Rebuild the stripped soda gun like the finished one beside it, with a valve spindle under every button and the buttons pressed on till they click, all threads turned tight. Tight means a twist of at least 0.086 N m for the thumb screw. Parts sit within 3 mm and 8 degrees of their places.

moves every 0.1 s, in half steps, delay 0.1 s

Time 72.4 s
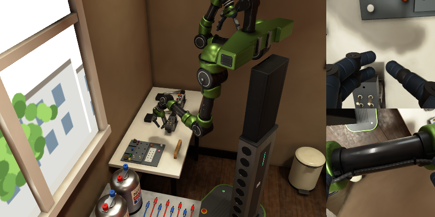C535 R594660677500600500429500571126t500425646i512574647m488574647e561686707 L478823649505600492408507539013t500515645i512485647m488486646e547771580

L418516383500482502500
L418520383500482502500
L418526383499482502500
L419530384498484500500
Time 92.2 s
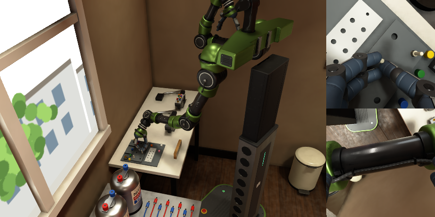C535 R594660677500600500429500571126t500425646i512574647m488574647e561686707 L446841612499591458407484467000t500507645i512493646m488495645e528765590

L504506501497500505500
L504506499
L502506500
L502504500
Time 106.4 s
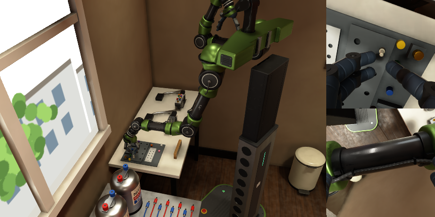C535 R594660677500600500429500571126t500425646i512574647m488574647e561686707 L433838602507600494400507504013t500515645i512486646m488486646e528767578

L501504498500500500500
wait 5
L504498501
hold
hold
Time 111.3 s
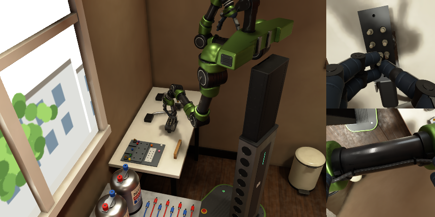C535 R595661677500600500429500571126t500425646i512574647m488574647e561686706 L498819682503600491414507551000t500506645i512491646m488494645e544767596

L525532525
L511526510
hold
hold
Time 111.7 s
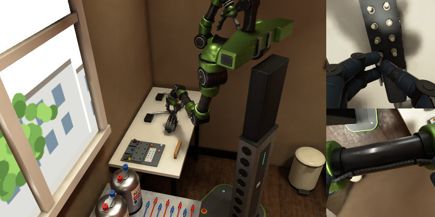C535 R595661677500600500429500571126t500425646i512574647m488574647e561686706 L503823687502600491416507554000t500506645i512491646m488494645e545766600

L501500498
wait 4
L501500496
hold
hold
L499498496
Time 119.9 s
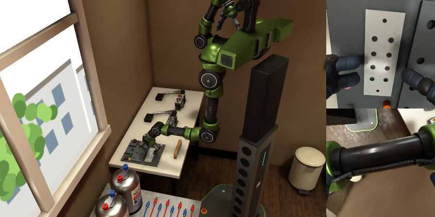C535 R594660677500600500429500571126t500425646i512574647m488574647e561686707 L461845607500600500404500526047t500533630i512468631m488468631e556772568

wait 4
L500498502
hold
hold
hold
L504512499
L506522499
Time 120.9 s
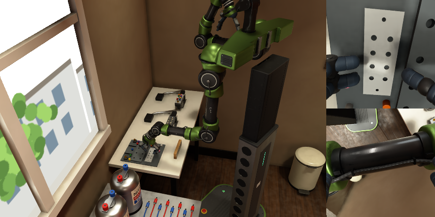C535 R594660677500600500429500571126t500425646i512574647m488574647e561686707 L461845608500600500404500526048t500533630i512468631m488468631e556772568

L506528499
L504528499500498500500
L502524500
L503522497
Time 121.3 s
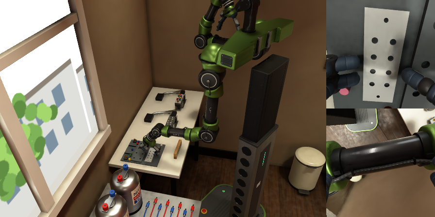C535 R594660677500600500429500571126t500425646i512574647m488574647e561686707 L462849608500600500403500526048t500533630i512468631m488468631e555772568

L503514497
hold
L502502500
Lt500496500i500504500m500504500
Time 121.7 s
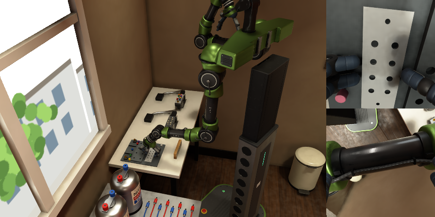C535 R594660677500600500429500571126t500425646i512574647m488574647e561686707 L462852608500600500403500525047t500532629i512468631m488468631e555772569

Lt500495500i500505500m500505500
Lt500495500i500505500m500505500
Lt500501500i500505500m500505500
Lt500499499i500501499m500501499
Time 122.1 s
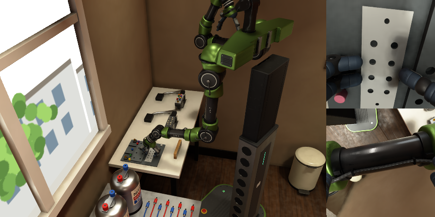C535 R594660677500600500429500571126t500425646i512574647m488574647e561686707 L462852608500600500403500525041t500529629i512471631m488471631e555772569

Lt500496499i500502499m500502499
hold
L501494498t500496499
L501488498t500497499i500502499m500503499
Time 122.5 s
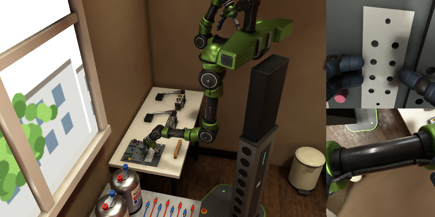C535 R594660677500600500429500571126t500425646i512574647m488574647e561686707 L462852608500600500403500525037t500528629i512473630m488473630e555772569

L501482498t500497499i500503499
L502476500t500496499m500504499
L505468505i500504499
L510456514t500495498
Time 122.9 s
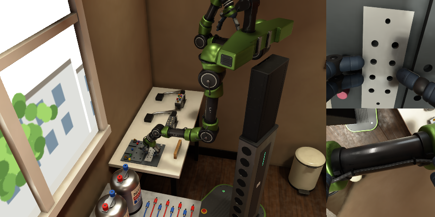C535 R594660677500600500429500571126t500425646i512574647m488574647e561686707 L462850608500600500403500525036t500527629i512473630m488473630e555772568

L522448538t500494498i500505499m500505499
L535442563500502500500
L547438587
L555436602
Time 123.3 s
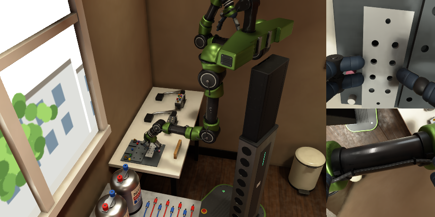C535 R594660677500600500429500571126t500425646i512574647m488574647e561686707 L464842613500600500403500526036t500527629i512474630m488474630e557772568

L559436609
L560440615
L563448618
L566458621
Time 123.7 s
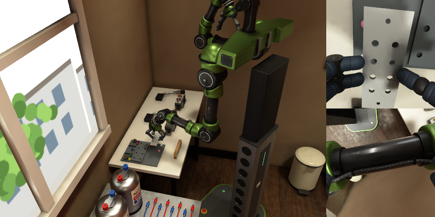C535 R594660677500600500429500571126t500425646i512574647m488574647e561686706 L473832630500600500404500526036t500527629i512474631m488474631e555772568

L567470623
L567478625
L569488625
L569494625
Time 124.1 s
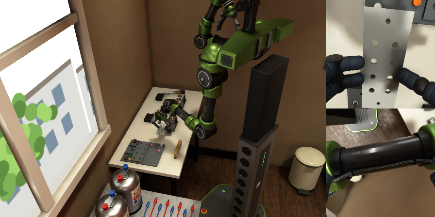C535 R594660677500600500429500571126t500425646i512574647m488574647e561686706 L484826651500600500403500526036t500527629i512474631m488474631e551771575

L565496616
L555498604
L542506576
L529512550
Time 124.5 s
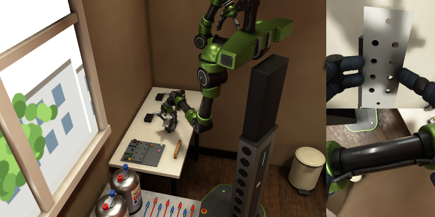C535 R594660677500600500429500571126t500425646i512574647m488574647e561686706 L494826671500600500404500526036t500527629i512474631m488474631e547769587

L517512525
L507506511500502500500
hold
hold
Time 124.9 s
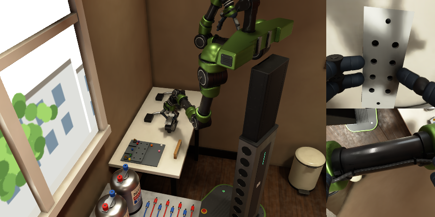C535 R595661677500600500429500571126t500425646i512574647m488574647e561686706 L497828678500600500404500526036t500527629i512474631m488474631e546768592

L501498498
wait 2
L505500497
L505502495
L505504495
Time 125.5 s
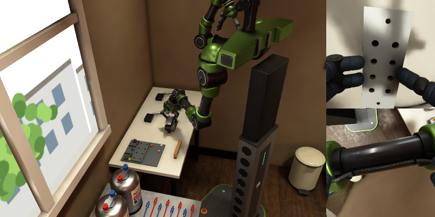C535 R595660677500600500429500571126t500425646i512574647m488574647e561686707 L497828678500600500404500527036t500527629i512474631m488474631e546768592

L503504497
L501506498
L502506500
L500508500
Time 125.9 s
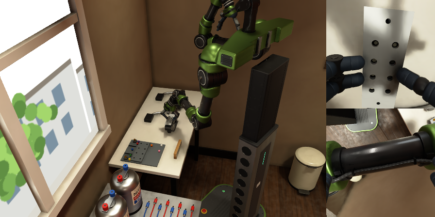C535 R595660677500600500429500571126t500425646i512574647m488574647e561686707 L498829677500600500404500527036t500527629i512474631m488474631e546768592

hold
L501504498
hold
hold
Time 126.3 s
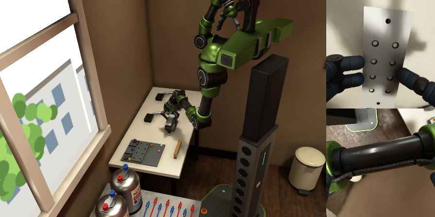C535 R595660677500600500429500571126t500425646i512574647m488574647e561686707 L498830678500600500404500527036t500527629i512474631m488474631e546768592

L501498498
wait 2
L501504498
L501510498
L501516498
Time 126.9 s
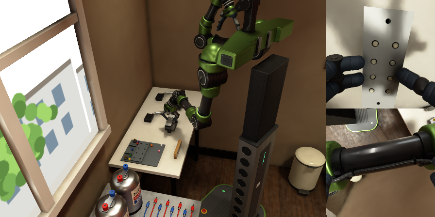C535 R595660677500600500429500571126t500425646i512574647m488574647e561686707 L498831677500600500404500527036t500527629i512474631m488474631e546768592

L500516498t500495498i500503499m500504499
L500512500t500498500i500501500m500501500
Lt500501500i500499500m500499500
Lt500503500i500498500m500498500
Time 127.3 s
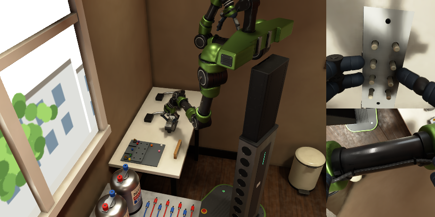C535 R595660677500600500429500571126t500425646i512574647m488574647e561686707 L498833678500600500404500527036t500527629i512474631m488474631e546768592

Lt500504500i500496500m500496500
Lt500505500i500496500m500496500
hold
Lt500503500i500498500m500498500
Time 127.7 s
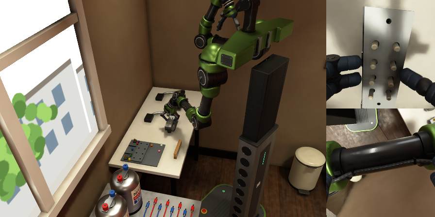C535 R595660677500600500429500571126t500425646i512574647m488574647e561686707 L498833678500600500404500527044t500531629i512470631m488470631e546768592

L501496498t500501500
L501482498
L501466498
L501454498t500500501
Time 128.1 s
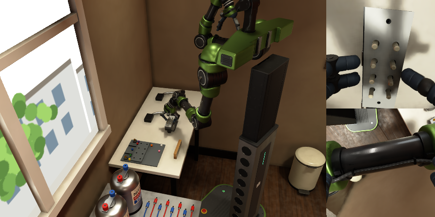C535 R594660677500600500429500571126t500425646i512574647m488574647e561686707 L498832677500600500404500527046t500532629i512469631m488469631e546768592

L501450498
L501464498500498500500
hold
hold
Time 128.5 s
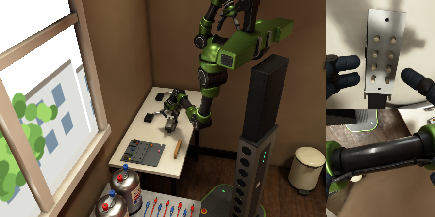C535 R595660677500600500429500571126t500425646i512574647m488574647e561686707 L498825677500600500404500527047t500532630i512469631m488469631e547768592

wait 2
Lt500502502i500498502m500498502
Lt500512510i500489510m500489510
Lt500527516i500474516m500474516
Lt500535513i500468513m500469513
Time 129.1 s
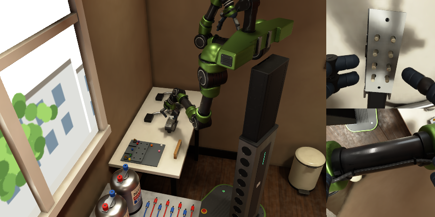C535 R595660677500600500429500571126t500425646i512574647m488574647e561686707 L498825677500600500404500526053t500536633i512465634m488465634e546768592

Lt500529507i500474507m500474507
Lt500516501i500486502m500485502
Lt500507499i500491499m500490499
Lt500503499i500495499m500495499
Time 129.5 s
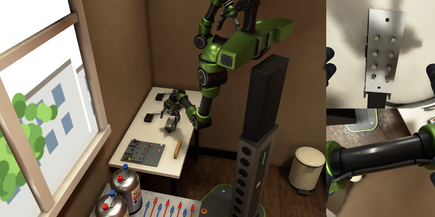C535 R595660677500600500429500571126t500425646i512574647m488574647e561686707 L498825677500600500403500526124t500572646i512431647m488431648e546768592

hold
L494498493500498500500t500492500i500508500m500508500
L483498482500494500500t500488500i500512500m500512500
L464498464500486500500t500489500i500511500m500511500
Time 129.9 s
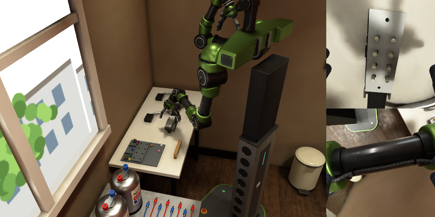C535 R595660677500600500429500571126t500425646i512574647m488574647e561686707 L498825677500600500403500526126t500575646i512427647m488427647e546768592

L444498444500476498500t500490499i500510499m500510499
L428498428500468498500t500489500i500511500m500511500
L414498415500462498500t500489500i500511500m500511500
L406498408500460498500t500488500i500512500m500512500
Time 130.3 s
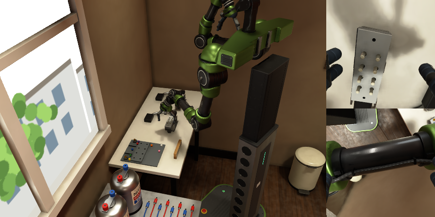C535 R595660677500600500429500571126t500425646i512574647m488574647e561686707 L490825670501600500401501515097t500558646i512444647m488444647e545769589

L403496405500460500500t500489500i500512500m500511500
L403496405500460500500t500489500i500512500m500511500
L405498404500458500500t500489500i500512500m500512500
L405502404500458498500t500488500i500512500m500512500
